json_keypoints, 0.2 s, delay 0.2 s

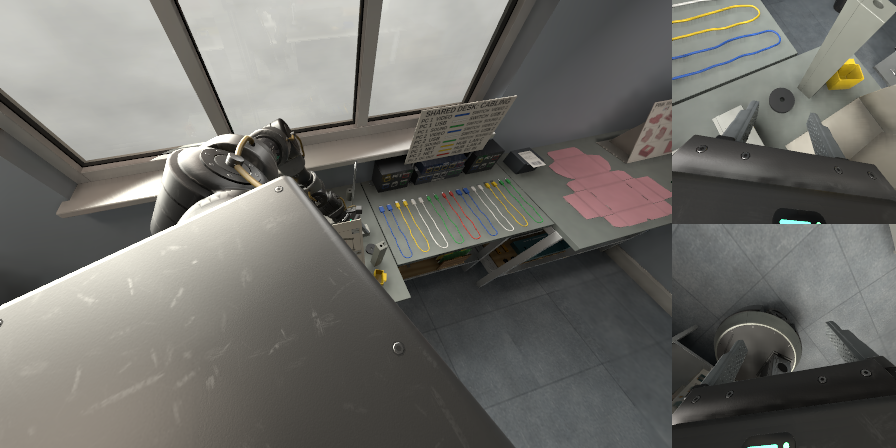R 59 -401 654, 0 0 -100, -71 -71 1, 110. L 440 368 813, 34 -62 -70, -88 -48 0, 68. Base. Head 55 57. Camera 90 58 1610, 32 45 -83, 82 -58 0
{"right": {"points": [59.7, -400.8, 773.7, 105.1, -355.2, 653.3, 13.2, -447.2, 654.0]}, "left": {"points": [398.6, 442.5, 897.1, 401.1, 346.7, 812.5, 478.0, 389.0, 812.5]}, "base": [0.0, 0.0, 0.000], "head": [0.958, 0.988]}

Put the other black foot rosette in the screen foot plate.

{"right": {"points": [59.9, -400.9, 773.6, 105.3, -355.3, 653.3, 13.4, -447.2, 653.9]}, "left": {"points": [406.8, 430.5, 880.7, 409.4, 334.8, 796.2, 486.2, 377.1, 796.1]}}
